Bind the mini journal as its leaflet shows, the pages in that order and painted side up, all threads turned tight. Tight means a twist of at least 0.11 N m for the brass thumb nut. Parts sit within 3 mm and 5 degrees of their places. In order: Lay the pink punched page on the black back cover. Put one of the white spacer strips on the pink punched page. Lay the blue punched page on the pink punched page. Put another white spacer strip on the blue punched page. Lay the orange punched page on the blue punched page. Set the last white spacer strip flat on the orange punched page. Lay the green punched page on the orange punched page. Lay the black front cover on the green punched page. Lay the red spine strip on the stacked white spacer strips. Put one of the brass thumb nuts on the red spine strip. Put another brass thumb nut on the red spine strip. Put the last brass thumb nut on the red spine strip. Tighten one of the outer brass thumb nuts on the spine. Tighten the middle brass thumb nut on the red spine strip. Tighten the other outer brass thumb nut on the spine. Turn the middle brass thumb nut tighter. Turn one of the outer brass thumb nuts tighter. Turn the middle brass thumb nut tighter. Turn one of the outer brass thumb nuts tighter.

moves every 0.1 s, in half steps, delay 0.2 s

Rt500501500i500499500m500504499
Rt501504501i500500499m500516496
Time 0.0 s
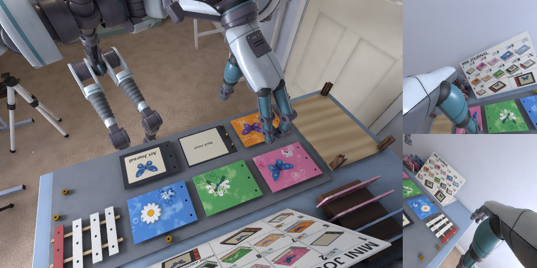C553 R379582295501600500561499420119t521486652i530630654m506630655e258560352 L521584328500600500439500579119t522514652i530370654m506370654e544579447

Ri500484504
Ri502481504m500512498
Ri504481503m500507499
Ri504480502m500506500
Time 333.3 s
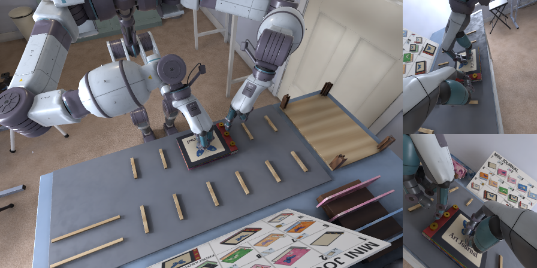C553 R496649358501600500550499413000t521548652i533569654m508568653e369612357 L536645381520596521564471571000t544404617i542365650m508450580e580607489

L508502462
L495502461
L482504469
L471504478e492498476
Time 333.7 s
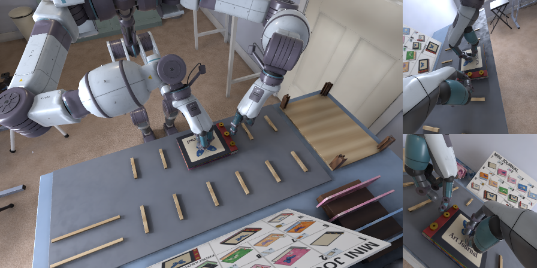C553 R496649358501600500550499413000t521548652i533569654m508568653e369612357 L539645375520596522564471571000t544404617i540364650m508450580e579608486

L467504495e496498488
L467502507e500498500
L473504523e506498516
L483504532
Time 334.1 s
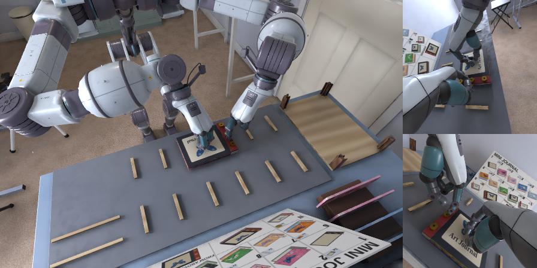C553 R496649358501600500550500413000t521548652i533569654m508568653e370612357 L534645372520596522563470571000t544404617i537364650m508450580e577608480

L502504537
L517504535i503506502
L529504524i501506503
L537504510i500503502
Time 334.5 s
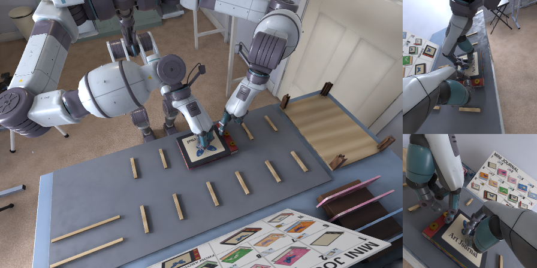C553 R496649358501600500550499413000t521548652i534569654m508568653e369612357 L531645379520596521564471571000t544404617i541360648m508450580e579607485

L538504494i499501501
L534504482i498500500
L524502468i499499499
L509502461
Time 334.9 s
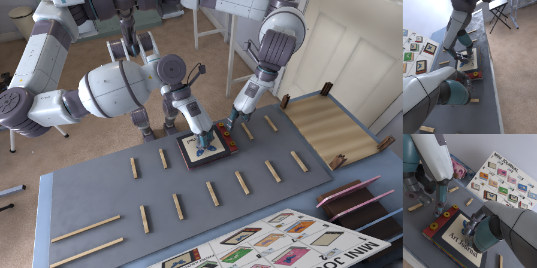C553 R496649358501600500550499413000t521548652i533569654m508568653e369612357 L538645381520596521564471571000t544404617i541365650m508450580e580607490

L492504461
L482504469
L473502480
L467502492
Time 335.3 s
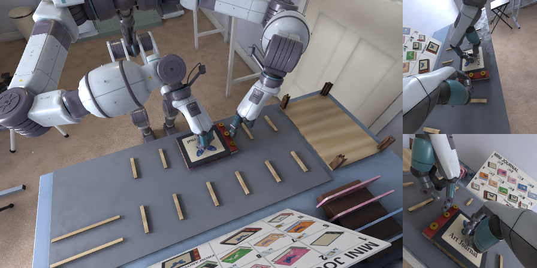C553 R496649358501600500550499413000t521548652i533569654m508568653e370612357 L538645374520596522564471571000t544404617i540364649m508450580e578608484

L467504507e500498500
L471504522e506496516
L485504533
L499504538
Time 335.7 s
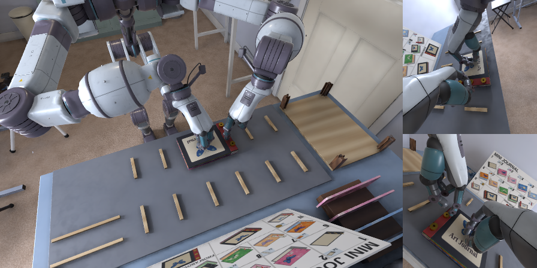C553 R496649358501600500550500413000t521548652i533569654m508568653e370612357 L532645373520596522563471572000t544404617i537361648m508450580e577608480

L518504534i503505502
L531504525i501506503
L537504510i500503501
L537504496i498501500
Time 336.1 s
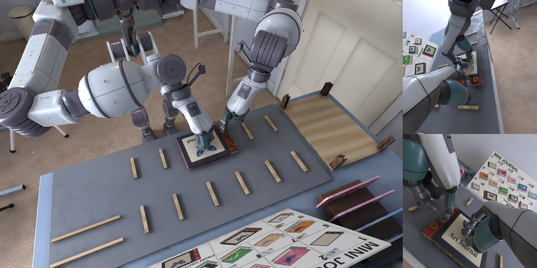C553 R496649358501600500550499413000t521548652i533569654m508568653e369612357 L532645380520596521564471571000t544404617i542363649m508450580e579608487

L532504478
L524502468
L508502462i500499500
L496504463
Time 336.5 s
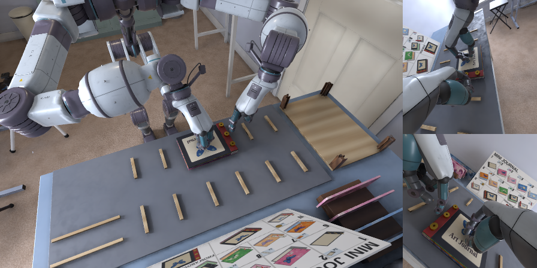C553 R496649358501600500550499413000t521548652i533569654m508568653e369612357 L539645379520596522564471571000t544404617i540365649m508450580e580608489

L482504469e491496470
L471504478
L467502492
L467504507
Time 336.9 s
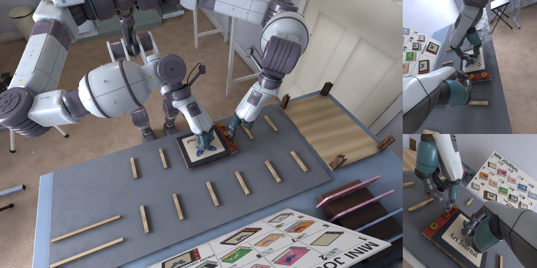C553 R496649358501600500550500413000t521548652i533569654m508568653e369612357 L537645373520596522564470571000t544404617i540364650m508450580e578608482

L474504521
L482504534
L501504539i504505502
L517504535i503506503
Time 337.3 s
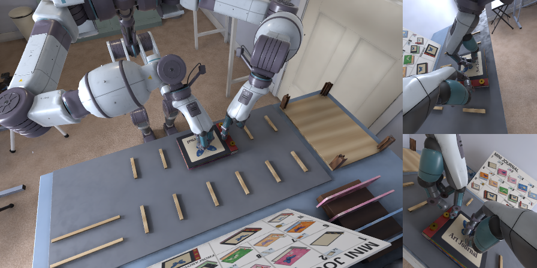C553 R496649358501600500550500413000t521548652i533569654m508568653e369612357 L531645375520596521563471572000t544404617i538358647m508450580e577608481

L532504524i501506502
L537504510i500502501
L536502493i499500500
L532502481i498498499e500492493
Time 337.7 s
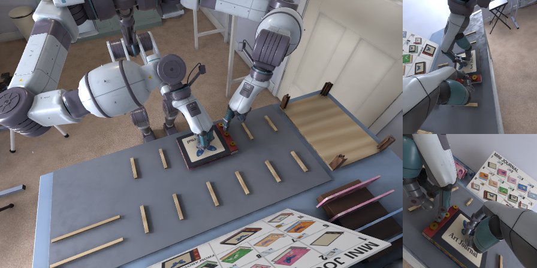C553 R496649358501600500550499413000t521548652i533569654m508568653e369612358 L534645381520596521564471571000t544404617i542365650m508450580e579608488

L524504468
L513504463
L503504473
hold
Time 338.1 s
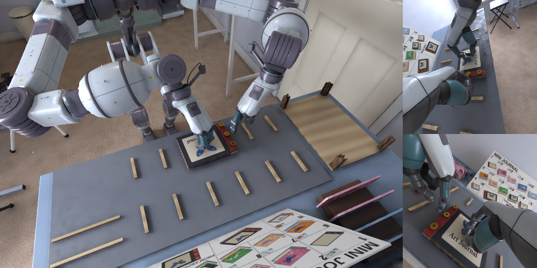C553 R496649358501600500550499413000t521548652i533569654m508568653e369612357 L540645377520596522564471571000t544404617i540364649m508450580e579607488

hold
hold
L491504484
L481504475
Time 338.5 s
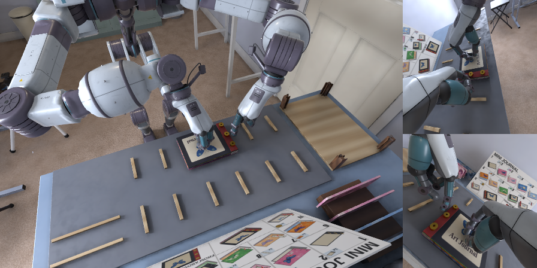C553 R496649358501600500550499413000t521548652i533569654m508568653e369612357 L540645375520596522564471571000t544404617i540364649m508450580e579607485

L468504479
L467504492
L468504508
L474504521i502500500
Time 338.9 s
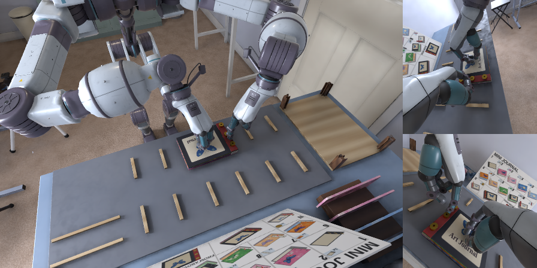C553 R496649358501600500550500413000t521548652i533569654m508568653e370612357 L535645372520596522564470571000t544404617i539364649m508450580e577608481

L485504533
L499504538i504504502
L518504534i503506503e512492537
L532502524i501506503e511490534
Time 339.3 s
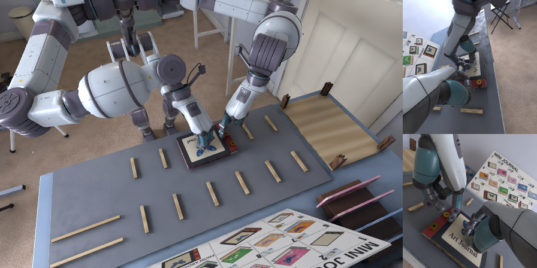C553 R496649358501600500550500413000t521548652i534569654m508568653e369612357 L530645377520596521563471572000t544404617i540358647m508450580e578608483

L537502510i500504501e507492522
L537504496i499501500
L533504479i499499499
L524504468
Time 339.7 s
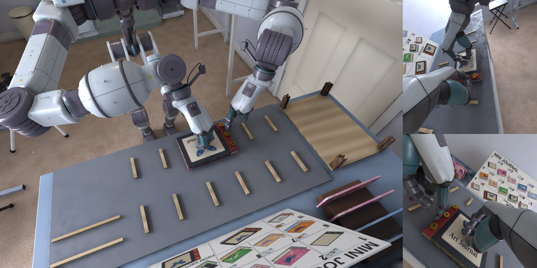C553 R496649358501600500550499413000t521548652i533569654m508568653e369612357 L536645381520596521564471571000t544404617i541366650m508450580e580607490

L508504462
L494502462
L482504469
L471504478
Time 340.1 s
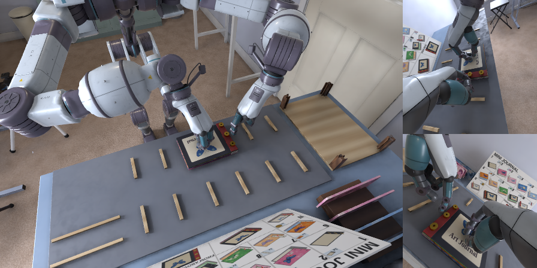C553 R496649358501600500550499413000t521548652i533569654m508568653e369612357 L539645375520596522564471571000t544404617i541364649m508450580e579607486

L467504492
L467502507
L473504523i502499500
L482504534i503500501e508498524
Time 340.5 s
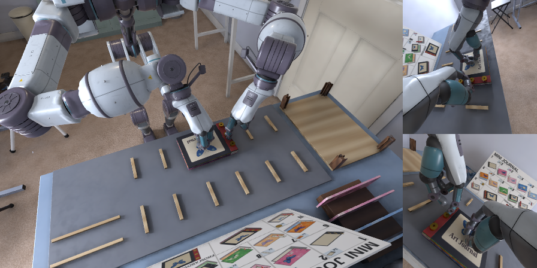C553 R496649358501600500550500413000t521548652i533569654m508568653e370612357 L534645372520596522563470572000t544404617i537365650m508450580e577608480

L499504538i504504502e511492534
L517504535i503506503
L532504524
L537504510i500503501
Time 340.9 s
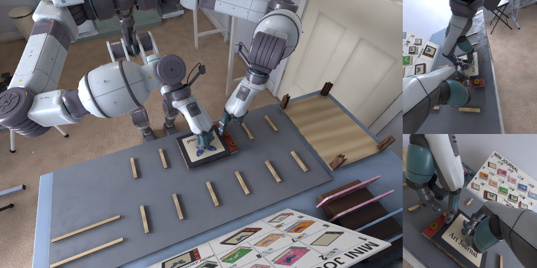C553 R496649358501600500550499413000t521548652i533569654m508568653e369612357 L531645379520596521564471571000t544404617i541361649m508450580e578608485

L536504493i499501500
L532504481
L524502468i499499499
L511502462
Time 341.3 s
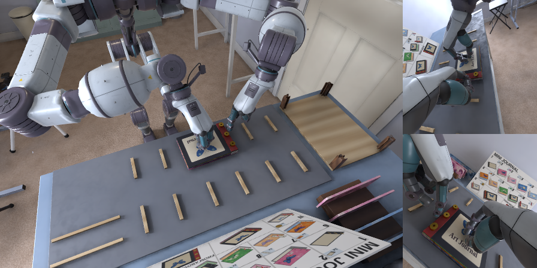C553 R496649358501600500550499413000t521548652i533569654m508568653e369612358 L538645381520596521564471571000t544404617i541365650m508450580e580607490

L494502462
L481504468
L471504478
L467504492
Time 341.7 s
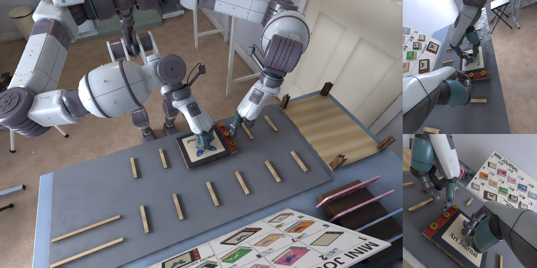C553 R496649358501600500550499413000t521548652i533569654m508568653e369612357 L538645374520596522564471571000t544404617i540364649m508450580e578608484

L468502508e502496501
L473504523
L485504533
L499504538i504504502
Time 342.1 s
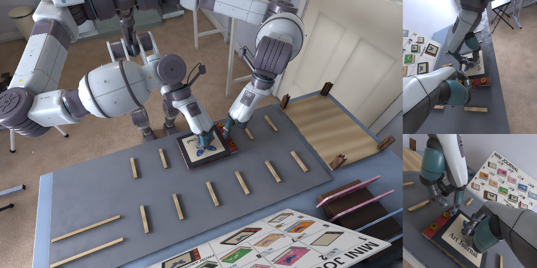C553 R496649358501600500550500413000t521548652i533569654m508568653e369612357 L532645373520596522563470572000t544404617i537361648m508450580e577608480

L518504534i503505502
L531504525i501505503
L537504510i499503501
L537504496i498501501
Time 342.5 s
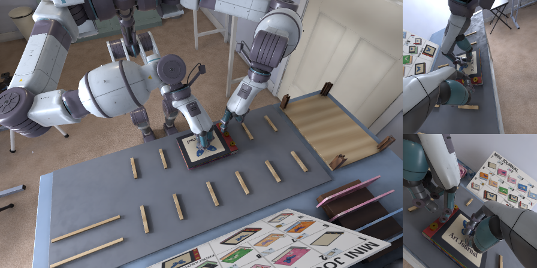C553 R496649358501600500550499413000t521548652i533569654m508568653e369612357 L532645380520596521564471571000t544404617i542363649m508450580e579608487

L530504479i498500500
L524502468
L509502461
L495502461e490498465
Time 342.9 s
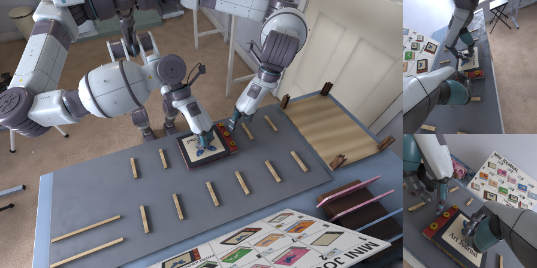C553 R496649358501600500550499413000t521548652i533569654m508568653e369612357 L539645379520596522564471571000t544404617i540364650m508450580e580608489

L482504469e491496470
L471504478e492500476
L467504495e496502488
L466504508e500502500
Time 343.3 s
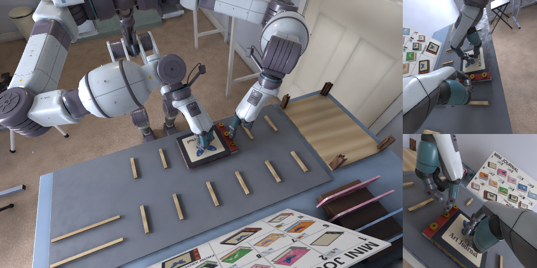C553 R496649358501600500550500413000t521548652i533569654m508568653e370612357 L537645372520596522564470571000t544404617i540364650m508450580e578607482

L474504521e504500515
L483504532
L501504539i504504501
L517504535i503507502
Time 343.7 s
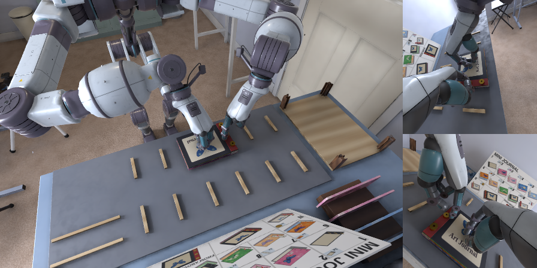C553 R496649358501600500550500413000t521548652i533569654m508568653e369612357 L531645375520596521563471572000t544404617i537358648m508450580e578608481

L532504524i501506502
L537504510i500503501
L536504493i499500500
L532502481
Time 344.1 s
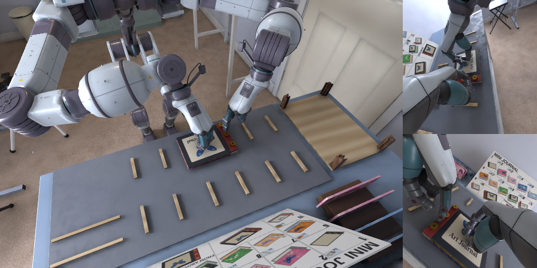C553 R496649358501600500550499413000t521548652i533569654m508568653e369612358 L534645381520596521564471571000t544404617i541365650m508450580e580608488

L523502469
L512502464
L503504473
L503504488
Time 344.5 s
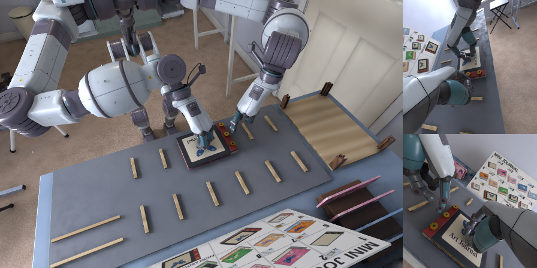C553 R496649358501600500550499413000t521548652i533569654m508568653e369612357 L540645377520596522564471571000t544404617i540364649m508450580e579608488

hold
hold
L508504488
L514504476
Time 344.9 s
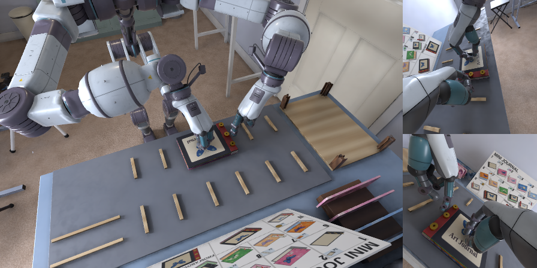C553 R496649358501600500550499413000t521548652i533569654m508568653e369612357 L540645375520596522564471571000t544404617i540364649m508450580e578608485

L517502463e493494474
L519502457e491494467
L516502458e489498466
L508504462e489498469
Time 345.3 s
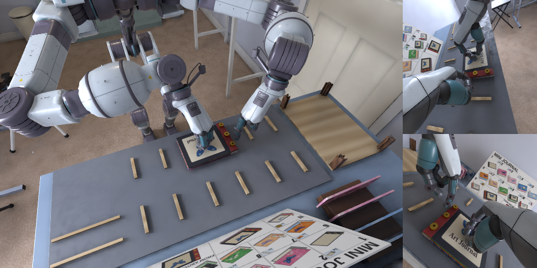C553 R496649358501600500550499413000t521548652i533569654m508568653e369612357 L542645370520596522564471571000t544404617i540364649m508450580e578608482

L498504467
L487504472
L478504478
L473504487
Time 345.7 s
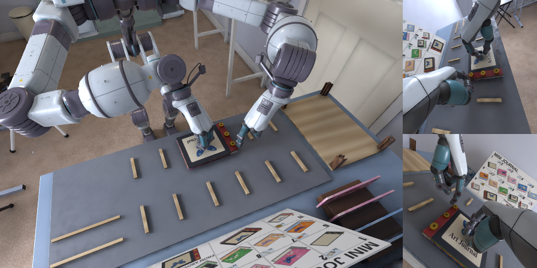C553 R496649358501600500550499413000t521548652i533569654m508568653e370612357 L543645363520596522564470571000t544404617i540364649m508450580e575607475

L472504498
L472504510
L477504521
L484504528i504501501
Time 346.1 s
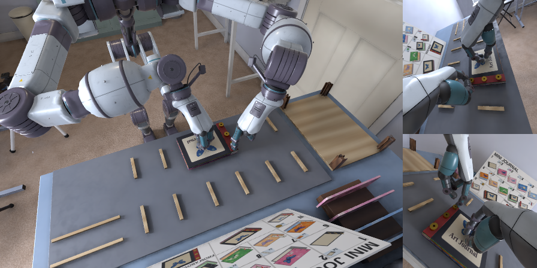C553 R496649358501600500550500413000t521548652i533569654m508568653e370612357 L537645362520596522563470571000t544404617i537364649m508450580e574608472

L498504532i504503502
L511504531i503505502
L521504526i501506503
L527504518i500504501e509494523
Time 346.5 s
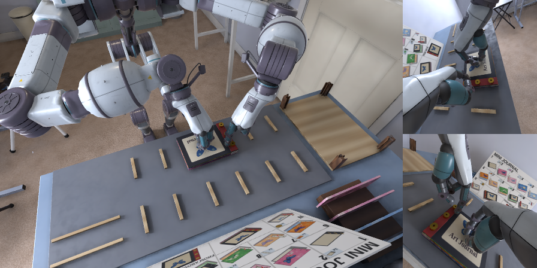C553 R496649358501600500550499413000t521548652i533569654m508568653e369612357 L534645367520596521564471571000t544404617i542361649m508450580e575608475

L530504506i498501500e506492516
L534502496i498499499
L532504485
L524504478
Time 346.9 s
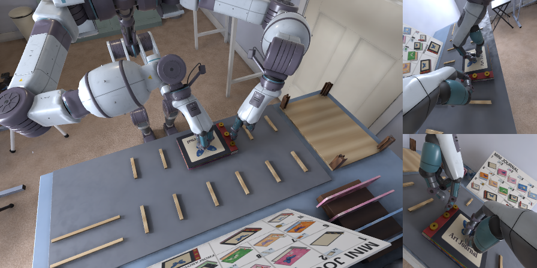C553 R496649358501600500550499413000t521548652i533569654m508568653e369612357 L540645371520596521564471571000t544404617i541365650m508450580e577607481

L514502468
L506502466
L495504468
L486504471
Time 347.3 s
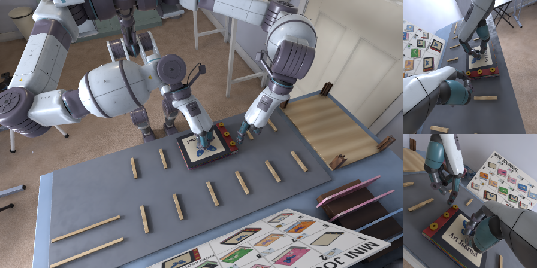C553 R496649358501600500550499413000t521548652i533569654m508568653e369612358 L544645366520596522564471571000t544404617i540364649m508450580e576607478

L478504478
L473504487
L471504500
L472504510
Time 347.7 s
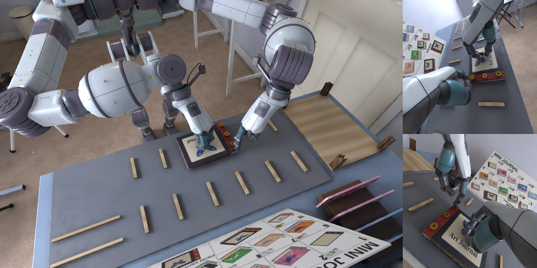C553 R496649358501600500550500413000t521548652i533569654m508568653e369612358 L540645361520596522564470571000t544404617i540364649m508450580e574608472

L478504519e507496514
L484504528i503502501
L498502532i504505502
L511504531i503506503
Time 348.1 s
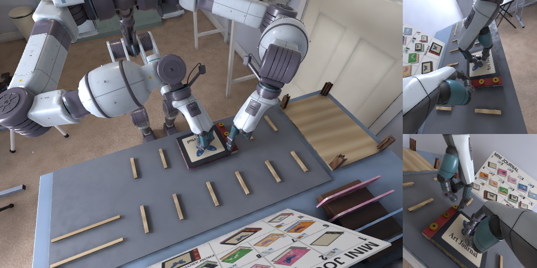C553 R496649358501600500550500413000t521548652i533569654m508568653e369612357 L535645364520596521563471572000t544404617i538359647m508450580e574608473

L522504524i501507503
L528504516
L530502506i499500500
L533504498
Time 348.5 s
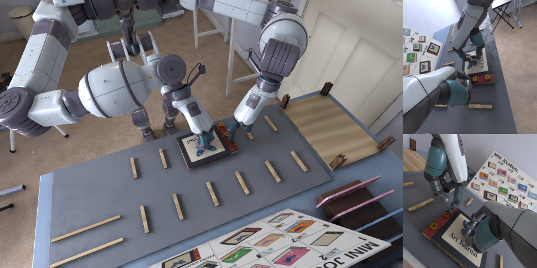C553 R496649358501600500550499413000t521548652i533569654m508568653e369612358 L537645370520596521564471571000t544404617i542365650m508450580e577608479

L529504486
L524504478
L515502469
L506502466
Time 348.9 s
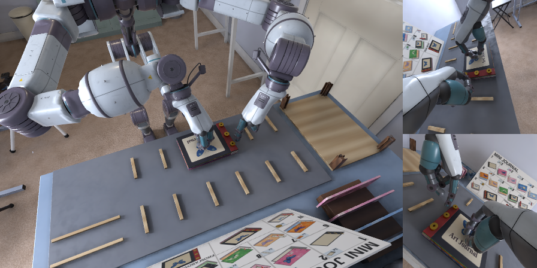C553 R496649358501600500550499413000t521548652i533569654m508568653e369612357 L543645369520596521564471571000t544404617i541364650m508450580e577608480

L493502467
L486504471e492492476
L478504478e493494481
L473504487
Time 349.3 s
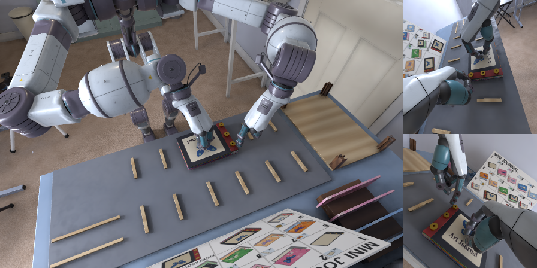C553 R496649358501600500550500413000t521548652i533569654m508568653e369612357 L543645363520596522564471571000t544404617i541364650m508450580e575608475

L471504497
L473504508
L477504521i502498499
L486504529i504501500
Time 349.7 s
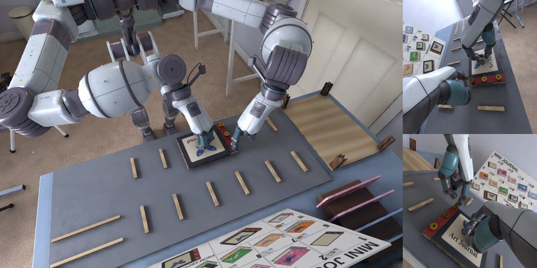C553 R496649358501600500550500413000t521548652i533569654m508568653e370612357 L537645361520596522563470571000t544404617i537364650m508450580e574607472

L498504532
L509504533i503506502
L521504526i501507502
L528504516i499503501
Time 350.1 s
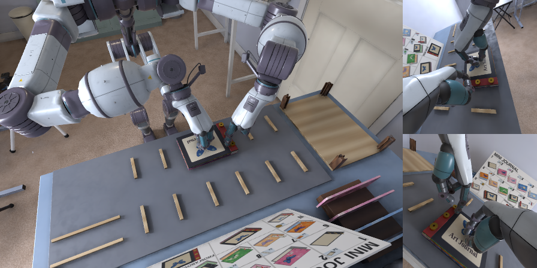C553 R496649358501600500550499413000t521548652i533569654m508568653e369612357 L534645367520596521564471571000t544404617i542361648m508450580e575608475

L530504506i498500500
L533504498
L530504487
L525504476i500499500
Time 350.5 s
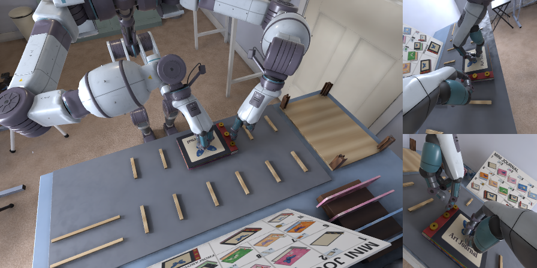C553 R496649358501600500550499413000t521548652i533569654m508568653e369612357 L540645371520596521564471571000t544404617i540365650m508450580e577608481

L515502469e494492477
L507502468
L503502478
hold
